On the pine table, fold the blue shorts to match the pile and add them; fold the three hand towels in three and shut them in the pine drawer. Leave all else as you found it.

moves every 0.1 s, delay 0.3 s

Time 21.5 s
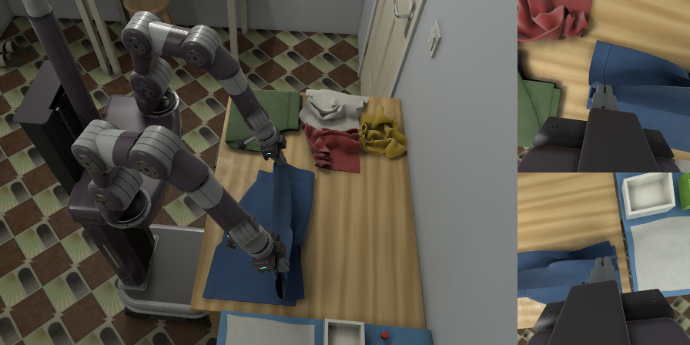C555 R512782368546589496491500400003e443678387 L513805471537593497491500400003e456693484

hold
hold
hold
hold
hold
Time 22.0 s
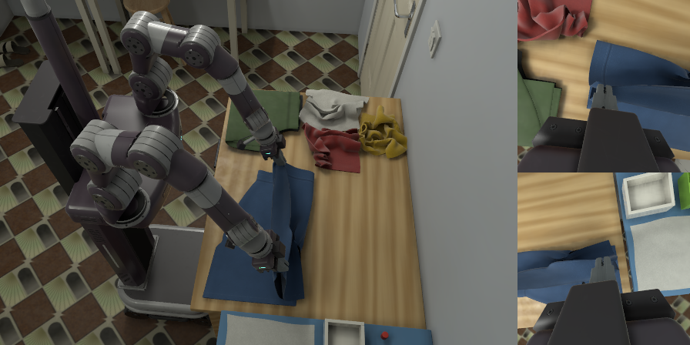C555 R512782368546589496491500400003e443678387 L513804471537593497491500400003e456693484

hold
hold
hold
R500499501 L500499500
R501499500 L501499500 B498500500
R502499500 L502499500 B497500500
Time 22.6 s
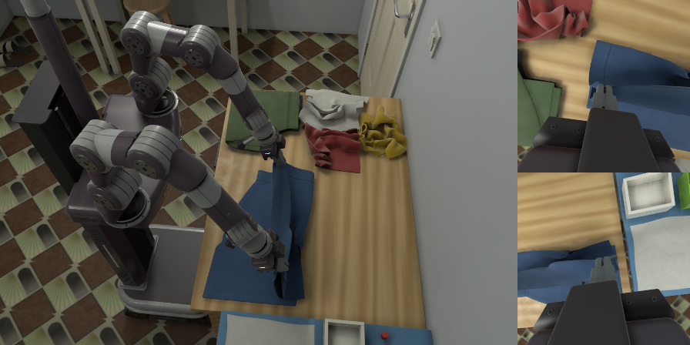C555 R511782368546589496491500400003e443678387 L513804471537593497491500400003e456693484

R502498500 L503499501 B495500500
R504498500 L504499501 B494500500
R506499500 L506499500 B493500500
R507499500 L507499500 B492500500
R508499499 L509499500 B491500500
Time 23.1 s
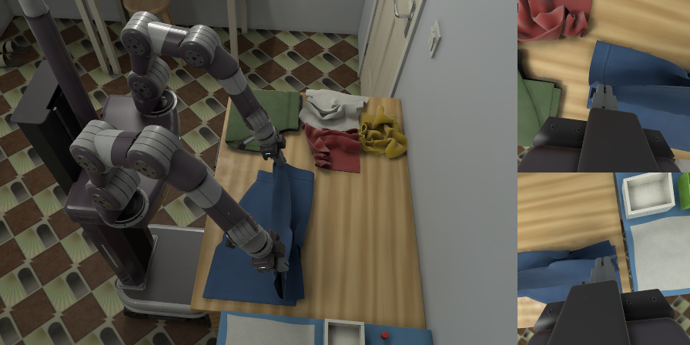C555 R511782368546589496491500400003e442678387 L513804471537593497490500400003e456693484

R509499499 L509499500 B490500500
R510498499 L510499499 B488500500
R511499500 L511499499 B487500500
R512499500 L512498499 B487500500
R513498499 L513498500 B486500500
